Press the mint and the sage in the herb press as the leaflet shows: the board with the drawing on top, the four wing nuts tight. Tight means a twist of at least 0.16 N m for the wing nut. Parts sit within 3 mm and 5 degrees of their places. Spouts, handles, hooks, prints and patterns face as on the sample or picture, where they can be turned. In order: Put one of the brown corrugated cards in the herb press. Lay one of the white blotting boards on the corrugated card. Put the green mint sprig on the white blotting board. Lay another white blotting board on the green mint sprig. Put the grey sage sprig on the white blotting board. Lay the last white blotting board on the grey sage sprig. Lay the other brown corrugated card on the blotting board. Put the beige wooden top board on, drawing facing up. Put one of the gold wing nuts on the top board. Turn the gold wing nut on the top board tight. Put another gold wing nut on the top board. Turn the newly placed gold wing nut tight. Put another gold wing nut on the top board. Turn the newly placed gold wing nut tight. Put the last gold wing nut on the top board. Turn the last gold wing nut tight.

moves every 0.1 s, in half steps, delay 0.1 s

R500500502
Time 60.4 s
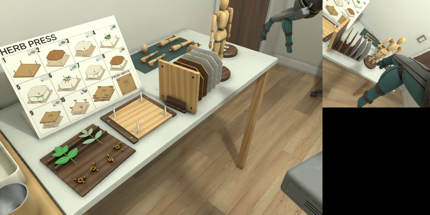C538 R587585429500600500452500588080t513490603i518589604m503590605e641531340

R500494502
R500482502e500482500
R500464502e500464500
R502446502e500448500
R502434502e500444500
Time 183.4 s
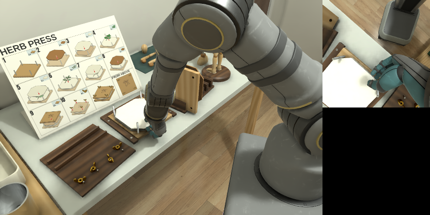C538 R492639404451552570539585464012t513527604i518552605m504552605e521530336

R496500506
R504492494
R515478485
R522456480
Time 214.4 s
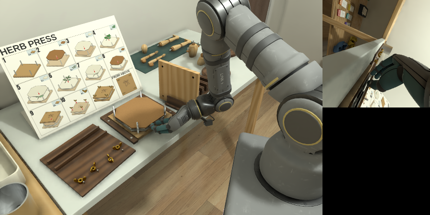C538 R498642406420542543451496413013t513526605i517552605m504552605e535547384

R498512502
R496506504
R494504505
hold
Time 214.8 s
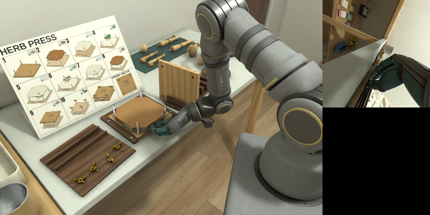C538 R498644406420542543451496413013t513526605i517552605m504552605e535549385

R496500506
hold
hold
R502498496
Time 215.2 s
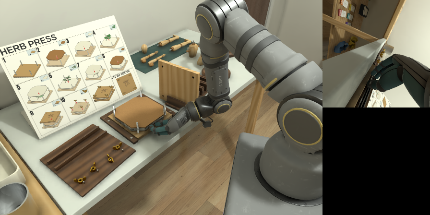C538 R498644407420542543451496413013t513526605i517552605m504552605e535550385

R505496492
R507492491
R507490493
R504490494
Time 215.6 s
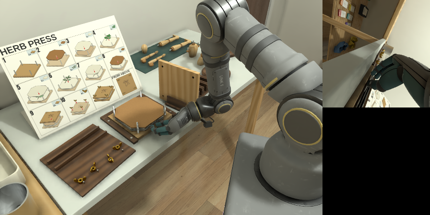C538 R498643406420542543451496413013t513526605i517552605m504552605e535549385

hold
hold
R500498500
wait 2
R502496498
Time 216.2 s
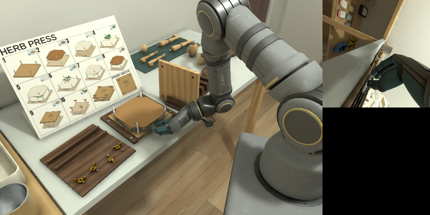C538 R499642405420542543451496413013t513526605i517552605m504552605e536548384

R504494496
R504488494498504504500
R502486496495510510500
R496480498490520519500
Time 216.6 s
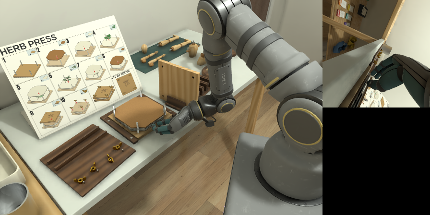C538 R499641404420542544450495413013t513526605i517552605m504552605e536547384

R490474501484528527500
R484466503477538536500
R479460506474544542500
R477458506472550546500e519516518
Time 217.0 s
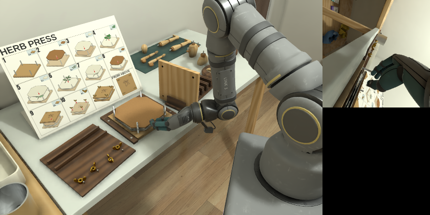C538 R498637405422534553439479424013t513526605i517552605m504552605e539547386

R477456508472550548500e522518520
R479460506472546544500e532516523
R481466506477540538500e548516530
R488474505482532529500e544514526
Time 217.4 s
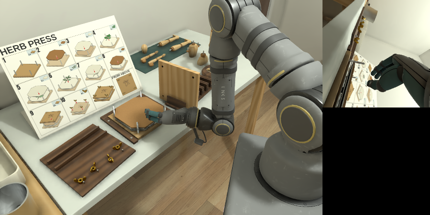C538 R495630406432525568430452447013t513526605i517552605m504552605e543549389

R492480503488522519500e540510521
R494488501493512511500e523506512
hold
R498498500
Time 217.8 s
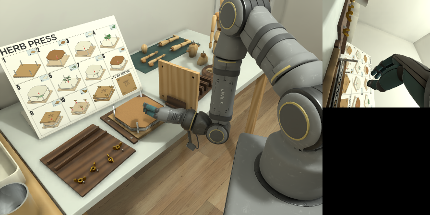C538 R493627407438523575430441460013t513526605i517552605m504552605e549551393

R500498500500500500500
hold
R500500500
R496498500504500498500t500495500i500505500m500505500
R492492497510498495500t500489500i500511500m500511500
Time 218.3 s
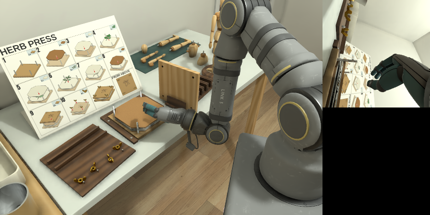C538 R493626407438523575430441460013t513526605i517552605m504553605e550552393

R484484497523494490500t500484500i500516500m500515500
R478476494540490483500t500482500i500518500m500517500
R470470496558486477500t500482500i500518500m500518501
R468468499573482470500t500482499i500518499m500518500
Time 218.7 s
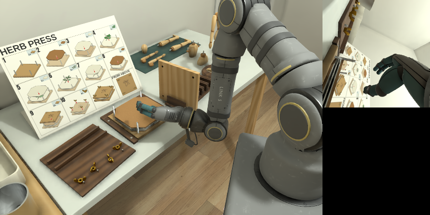C538 R491624406437516576428452450049t513509605i517571606m504570605e548549391

R468468503581480465500t500483498m500516500
R469472505586478461500i500508499e468450453
R469474507588478461500i500505499
R469476507588476461500
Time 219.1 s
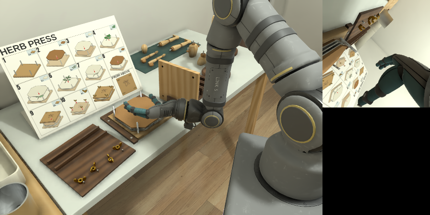C538 R486618407429496570430494429080t513490603i518587605m504588606e544542385

R469476507587476463500m500501500
R469478505587476463500
R471480508587474463500
R473482510587474463500
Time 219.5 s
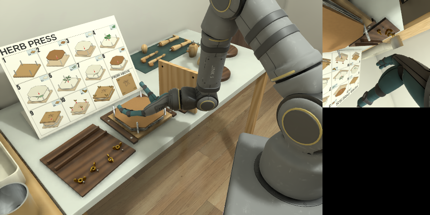C538 R480614407418480554444544430080t513489603i518589604m504589606e540535378

R477486512585472463500
R483490513585468465500
R489494517585466467500
R494498520585462469500e488488473
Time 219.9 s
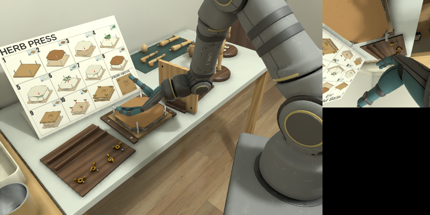C538 R476612408407478528467582454080t513489603i518589604m504589606e539529371

R500502524583460471500
R506506529583456471500
R509508533581452473500
R511510535578448474500
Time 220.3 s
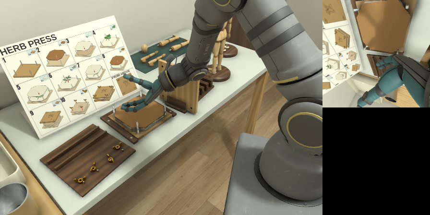C538 R476613411401488497488599493080t513489603i518589604m504589606e537528367

R511510537576446474500
R509510539576444474500
R505510539574442476500
R503510538572440476500
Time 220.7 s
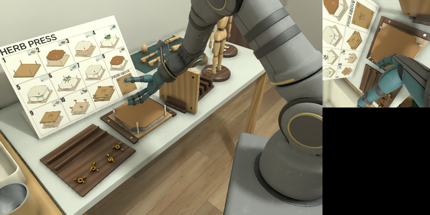C538 R478615416407511466498594534080t513489603i518589604m504589606e535529367

R499510534570438474500
R495508532571436472500e475514492
R492508527569436472500
R488508525567436469500
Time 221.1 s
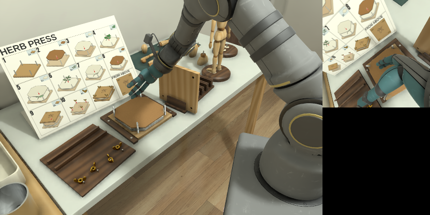C538 R479618421426541446492574567080t513489603i518589604m504589606e533531367

R486510525567434467500
R484514523565434465500
R484518523563432465500
R486520523561432465500
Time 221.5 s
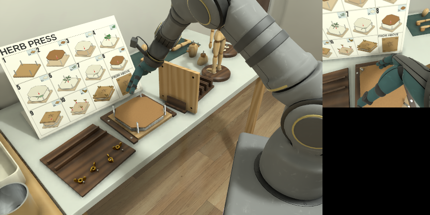C538 R478621424458573446475548584080t513489603i518589604m504589606e528534365

R488522525559432465500
R490524525557430465500
R490526523553434466500
R492524521545440470500
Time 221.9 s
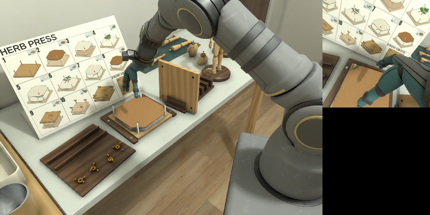C538 R477625429493593464449527582080t513489603i518589604m504589606e524537363

R495520516536454477500e481518488
R497514512525466484500
R500510506517480489500
R500504504508490495500
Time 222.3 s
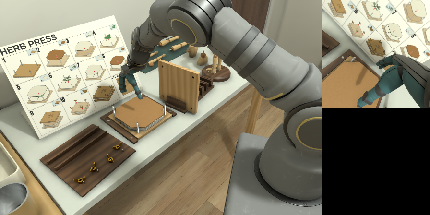C538 R477629432512598484432520571080t513489603i518589604m504589606e521540361

hold
hold
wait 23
R500508500
R502518500
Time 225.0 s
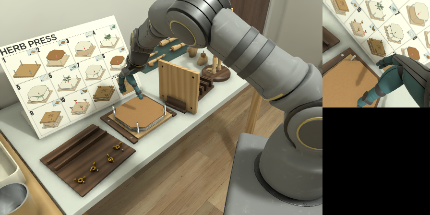C538 R477629433514598487430519569080t513489603i518589604m504589606e520540361

R502532502
R502544502
R502550502
R502550498
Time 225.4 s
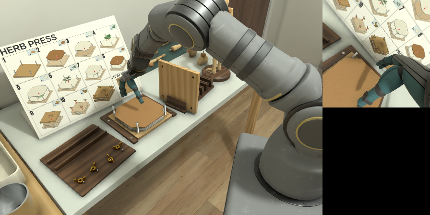C538 R477634433514598487430519569080t513489603i518589604m504589606e520542362

R504538496
R506524495
R509512493
R507506493
